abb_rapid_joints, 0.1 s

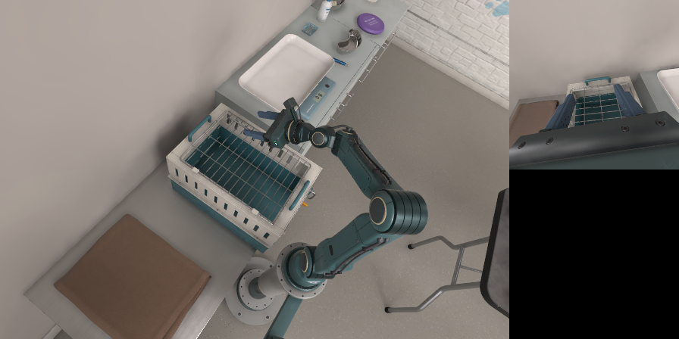R joints 56 0 127 -47 7 -35, 383 -202 545, 86 2 -50, 6 -100 7, 70. Camera 193 289 1219, 13 -47 -87, -81 -56 17
MoveAbsJ [55.8,-0.4,127.0,-47.0,7.2,-35.0], vmax, fine, tool0;
g_MoveTo 70.0;

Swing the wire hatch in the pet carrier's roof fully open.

MoveAbsJ [55.0,8.4,125.3,-43.4,3.0,-40.5], vmax, fine, tool0;
g_MoveTo 61.0;
